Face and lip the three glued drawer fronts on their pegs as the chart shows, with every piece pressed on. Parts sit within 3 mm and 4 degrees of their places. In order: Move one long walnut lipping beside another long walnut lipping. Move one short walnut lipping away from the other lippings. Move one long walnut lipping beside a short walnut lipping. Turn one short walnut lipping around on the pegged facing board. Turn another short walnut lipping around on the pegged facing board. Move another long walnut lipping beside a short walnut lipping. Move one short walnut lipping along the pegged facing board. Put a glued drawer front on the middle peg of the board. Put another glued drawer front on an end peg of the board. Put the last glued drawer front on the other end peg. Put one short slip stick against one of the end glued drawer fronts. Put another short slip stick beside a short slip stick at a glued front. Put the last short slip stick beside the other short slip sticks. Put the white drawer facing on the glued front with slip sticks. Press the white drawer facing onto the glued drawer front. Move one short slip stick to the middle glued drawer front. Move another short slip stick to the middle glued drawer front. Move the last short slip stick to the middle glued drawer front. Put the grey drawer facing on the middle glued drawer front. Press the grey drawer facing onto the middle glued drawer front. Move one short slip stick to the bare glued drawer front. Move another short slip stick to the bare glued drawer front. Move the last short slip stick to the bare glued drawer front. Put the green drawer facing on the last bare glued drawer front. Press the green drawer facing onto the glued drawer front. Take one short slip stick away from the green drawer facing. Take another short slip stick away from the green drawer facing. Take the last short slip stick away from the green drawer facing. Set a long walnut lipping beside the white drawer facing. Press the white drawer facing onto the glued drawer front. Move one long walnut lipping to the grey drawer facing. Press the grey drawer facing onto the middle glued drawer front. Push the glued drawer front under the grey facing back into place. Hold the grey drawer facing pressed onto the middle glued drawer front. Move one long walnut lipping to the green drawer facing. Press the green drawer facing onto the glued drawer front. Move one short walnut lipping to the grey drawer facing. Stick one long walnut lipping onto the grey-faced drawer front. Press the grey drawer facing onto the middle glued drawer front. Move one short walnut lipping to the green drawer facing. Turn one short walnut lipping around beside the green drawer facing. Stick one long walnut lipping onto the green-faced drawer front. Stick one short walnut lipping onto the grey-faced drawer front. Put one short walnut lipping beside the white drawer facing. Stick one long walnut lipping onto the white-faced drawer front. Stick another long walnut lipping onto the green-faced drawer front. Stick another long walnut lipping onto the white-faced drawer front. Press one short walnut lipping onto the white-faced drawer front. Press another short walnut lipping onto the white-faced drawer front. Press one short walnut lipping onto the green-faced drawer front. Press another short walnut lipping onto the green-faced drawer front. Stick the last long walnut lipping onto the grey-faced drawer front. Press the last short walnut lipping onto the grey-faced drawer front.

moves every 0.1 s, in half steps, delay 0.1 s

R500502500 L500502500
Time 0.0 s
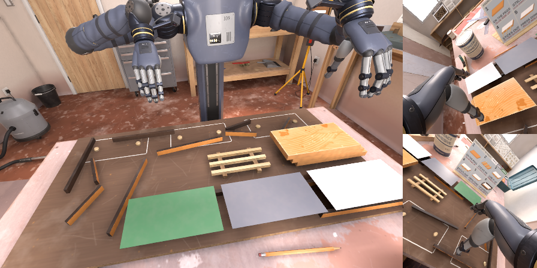C539 R463559381500600500520500402096t515488623i521606624m504606625r487607622l472604602e385532435 L588551358500600500479500598096t515512623i521394624m504394625r487393622l472396602e629543435

hold
Ri501500500r500489501l500498501
Ri502500500m501500500r500458494l502476507
Rm502500500r502436467l506446496
Rm502500500r503447447l507438468
Ri501500500r502476454l504461454
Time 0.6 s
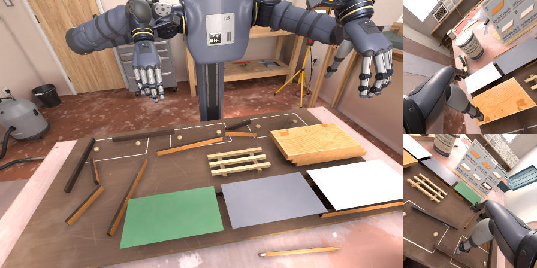C539 R463559381500600500520500402096t515488623i523605624m505606625r488565615l474579609e385532435 L588551358500600500479500598096t515512623i521394624m504394625r487393622l472396602e629543435

Rr501496475l502487462
Rl500501484
Rt500501500i500499500m500499500r500500496l501500495
R506514499t500509501i500488501m500491500l501500497
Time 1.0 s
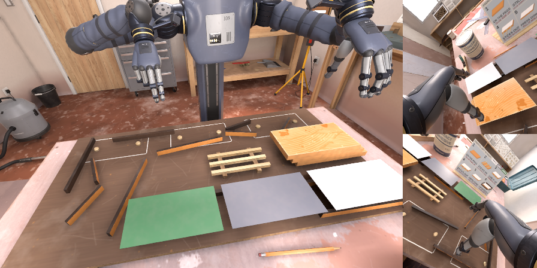C539 R463559381500600500520500402096t515488623i524605624m506606625r490540568l478539562e385532435 L588551358500600500480500598096t515512623i521394624m504394625r487393622l472396602e629543435

R515532495500498500500t500511501i500485501m500488500
R526554490t500515501i500486500m500488500l500500499
R535572485500498500500t500512500i500489500m500488500
R540582485500496500500t500513500i500488500m500488500
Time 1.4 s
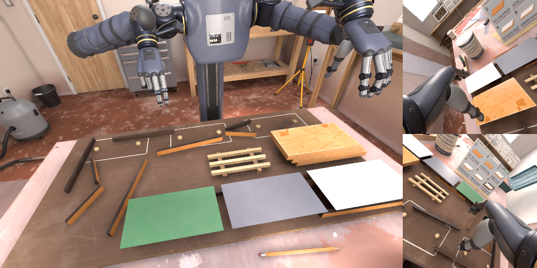C539 R467567380500600500522500402076t515501624i524589625m506594625r490540566l479539560e388539431 L588551358500600500480500598096t515512623i521394624m504394625r487393622l472396602e629543435

R542586486500496500500t500514500i500487500m500488500
R542586486500496500500t500513500i500488500m500488500
R540586485497496499500t500511500i500490500m500488500
R538586486497496499500t500509500i500495500m500489500
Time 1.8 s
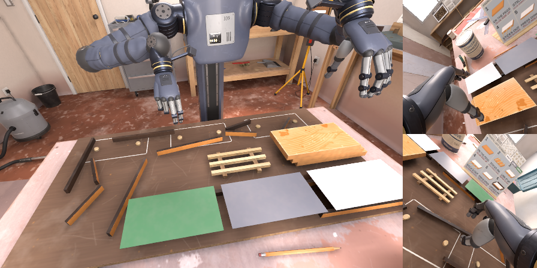C539 R476586377500600501525501403045t515517624i524575625m506579625r490540566l478539560e394551426 L588551358500600500479500598096t515512623i521394624m504394625r487393622l472396602e629543435

R534582488t500502500i500497500m500495500
R526570490500498500500t500502500m500497500
R515558495t500501500i500497500m500498500
R506538499t501509498i500494499m500495498r500500498l500500498
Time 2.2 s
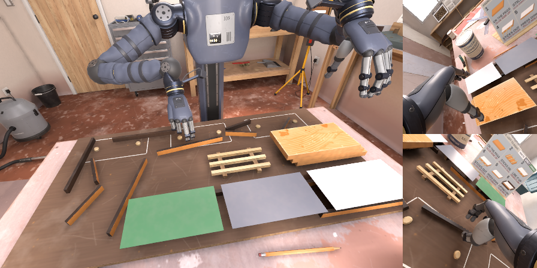C539 R482601374500600500527500404034t515522624i524570625m506571625r490540566l478539560e399559424 L588551358500600500480500598096t515512623i521394624m504394625r487393622l472396602e629543435

Rt500503500i500498500m500498500r500500501l501500500
Rt499500500i500502500m500501500r500500501
R498502501t499497501
hold
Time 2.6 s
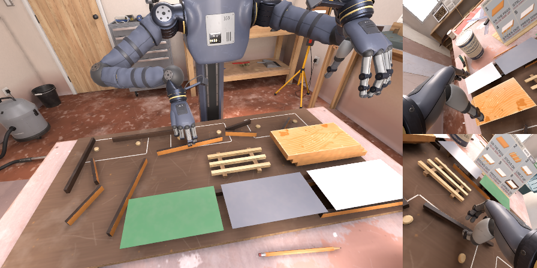C539 R483605374500600500527500404027t515526624i524567625m506568625r490540566l479539559e400561425 L588551358500600500480500598096t515512623i521394624m504394625r487393622l472396602e629543435

Rt500499500
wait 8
R500504500
hold
hold
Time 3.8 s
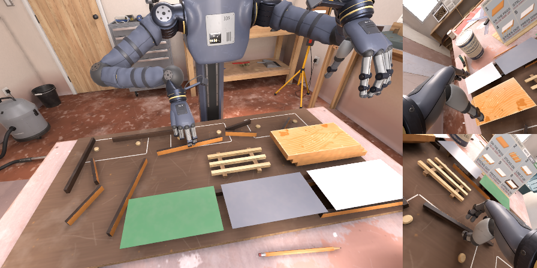C539 R483605374500600500527500404031t515524624i524570625m506570625r490540566l479539560e399561425 L588551358500600500480500598096t515512623i521394624m504394625r487393622l472396602e629543435

R500504500t500501500
R500514500t500505500i500495500m500495500
R498526501500498500500
R498528501t500504500e497498504
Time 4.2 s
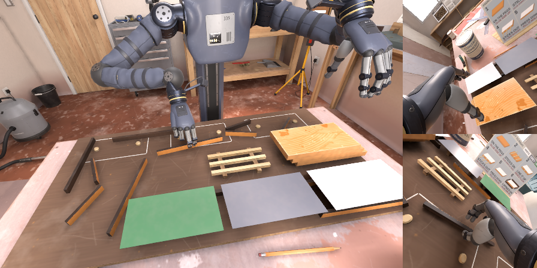C539 R483607374500600500527500404027t515526624i524568625m506568625r490540566l479539560e400562425 L588551358500600500480500598096t515512623i521394624m504394625r487393622l472396602e629543435

R500526500t500504500i500495500m500495500e498498501
R500516500t500504500i500495500m500495500
Ri500495500
Rt500504500i500495500m500495500
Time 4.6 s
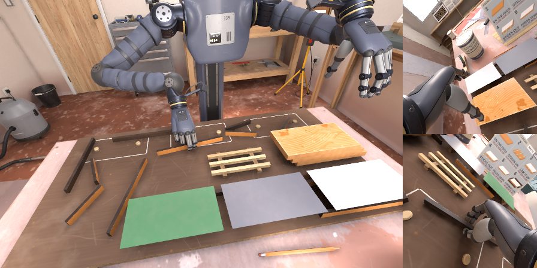C539 R483611374500600500528500404016t515531624i524562625m506562625r490540566l479539560e399562426 L588551358500600500480500598096t515512623i521394624m504394625r487393622l472396602e629543435

Rt500504500i500495500m500495500
Rt500504500
R500500500t500502500i500499500m501500500
R500488500t501507497i499497498m500497498r500500499l500500499
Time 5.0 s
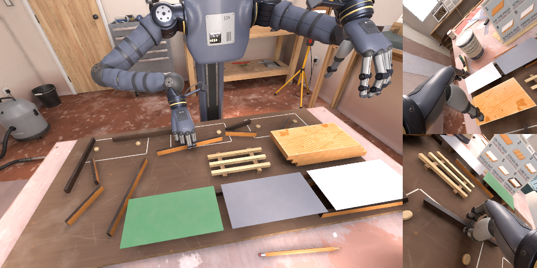C539 R483611374500600500528500404008t515534625i524557626m506557626r490540566l479539560e399562426 L588551358500600500480500598096t515512623i521394624m504394625r487393622l472396602e629543435

R500474496t502515494i499493497m500494496r500500497l500500497
R499466480500506500500t502518493i498491496m499491495
R498466459500512500500t502518494i498491497m499491496r500500497
R494478434500518500500r500500497l501501497
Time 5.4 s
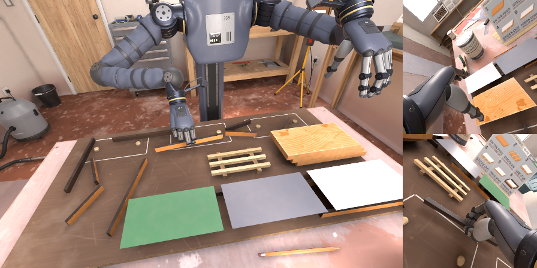C539 R482605371500600500525500403005t515537623i524557625m506557624r490540563l479539557e400561424 L588551358500600500480500598096t515512623i521394624m504394625r487393622l472396602e629543435

R491490413500524500500t502517493i498490496
R491498404500528500500r500500497
R492502402498528501500r500500497l500500498
R491504404498528501500
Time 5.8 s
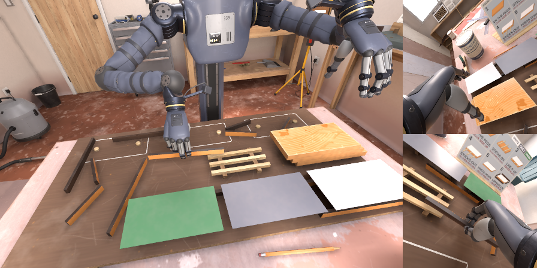C539 R481603352500600501507501400005t515537623i523557625m506556624r490540560l479540555e407563417 L588551358500600500479500598096t515512623i521394624m504394625r487393622l472396602e629543435

R491504409498526501500r500501497l500500498e545500460
R494518432497518499500
R496534460497512499500
R498540483t501517494i499491497r500501499l500501499
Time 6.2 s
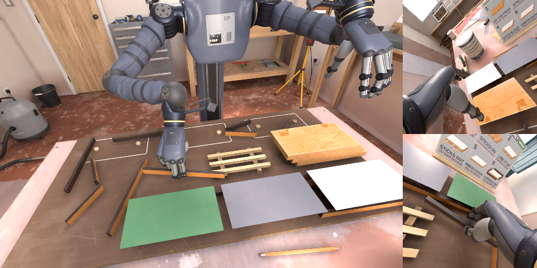C539 R479606335500600500490500400005t515537623i523557625m506556624r490541557l479540552e416564410 L588551357500600500479500598096t515512623i521394624m504394625r487393622l472396602e629543435

R500534496
R500522500
R500510500r499501499l500501499
hold
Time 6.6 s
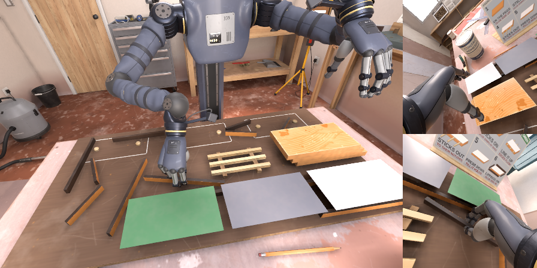C539 R479611334500600500489500401005t515537623i523556625m506556625r490541557l478541552e419567410 L588551358500600500480500598096t515512623i521394624m504394625r487393622l472396602e629543435

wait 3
Li501500500r500508501l500501501
Li502500500m501500500r500538496l502520507
Lm502500500r502563471l505552499
Li502500500r502555450l507563472
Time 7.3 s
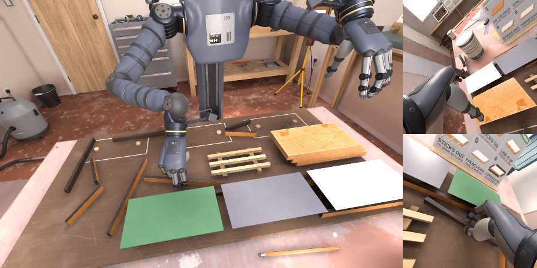C539 R479611334500600499489499401005t515537623i523556625m506556625r490542556l478542551e419567410 L588551358500600500480500598096t515512623i522395624m504394625r487405623l472400605e629543435

Lr502529451l505543453
Lr501506472l502516460
Ll500500483
Lr501499497l501500497
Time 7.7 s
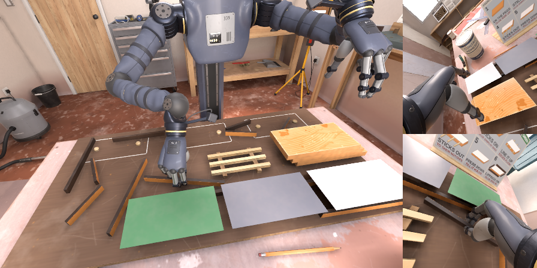C539 R479611334500600499489499401005t515537623i523556625m506556625r490542556l478542551e419567410 L588551358500600500479500598096t515512623i524395624m506394625r490460569l478462564e629543435

Rt501509497i499495498m500496498 L491508509t500492501i500511501m500508500r500499498l501499497
Rt501500500i500499500m500499500 L473520522500496500500t500488501i500515501m500512500
Rt500499500i500502500m500502500 L457532534500494500500t500488501i500514500m500512500r500500499
Rt500498500i500503500m500503500 L445540542500494500500t500488500i500511500m500512500
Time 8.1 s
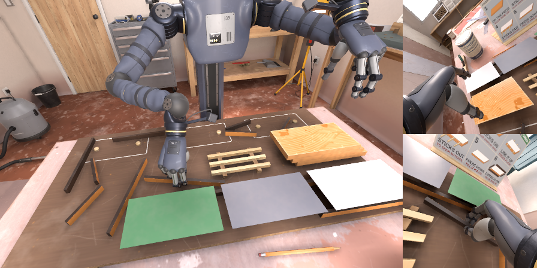C539 R479611334500600499489499401006t515536624i523557625m506557625r490542556l478542551e419567410 L585553360500600500478500598088t515505624i524405626m506401625r490459567l479461561e629544436

R500496500t500497500i500504500m500504500 L439546548500494500500t500487500i500512500m500512500
R500486500t500494500i500507500m500506500r500499502l500499501 L439548548500492500500t500487500i500513500m500512500
R498478501t500494500m500506500r500499506l501497503 L440550547502492499500t500488500i500512500m500512500e482522491
R499476503r500499505l500499504 L440552547502494499500t500489500i500511500m500512500e486506489
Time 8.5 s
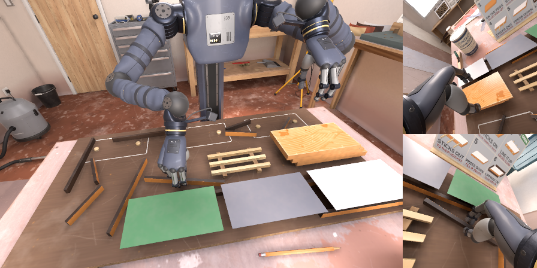C539 R479610334500600499489499401015t515532624i524561625m506561625r490542556l478542551e418566410 L573562369500600499473501596058t515490624i524420625m506415625r490460566l479461560e626551435

R501482502l501499503 L442552546500494500500t500490500i500505500m500511500e489492487
R502492499r500500502l500501504 L442552546501492502500t500492500i500504500m500505500e492482484
Rr500500502l501499504 L442552546501492502500t500498500m500504500e486470476
Rr500500502l501499504 L444554545502494499500t500501500m500501500e478478473
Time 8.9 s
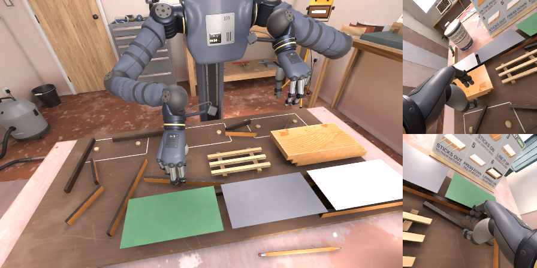C539 R479606334500600499489499401023t515528624i524565625m506565625r490541561l478540555e418565409 L560573380500600499468501595034t515478624i524429625m506428625r490460566l479461560e623550433

Rr500500502 L445556542502494499500t500496499i500503499m500504499r500500499l500500499e472482469
Rr500500502 L443556543501494502500t500498500i500500499m501501500r500501500e465476466
Rr500500502l500500501 L445556542501494502500t500495499i500502499m500502499r500500499e457472463
L447558541500494500500t500501501i500498501m500499501r500500501e449470460
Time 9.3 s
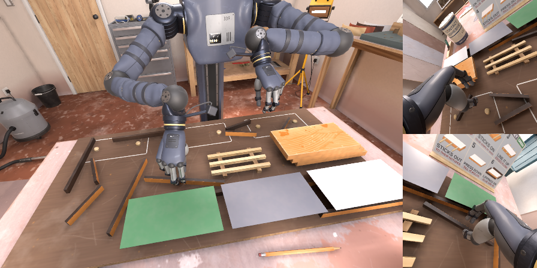C539 R479606334500600499489499401023t515528624i524565625m506565625r490541565l479539559e418565409 L546586390500600500463500593029t515475624i524432625m506431625r490460566l479461559e615545424

Rr500500501 L447560541500494500500t500501500m500499500e440470458
L447560541503494501500e434478461
L457558534503494501500e443504474
L474554524500496500500e463520489
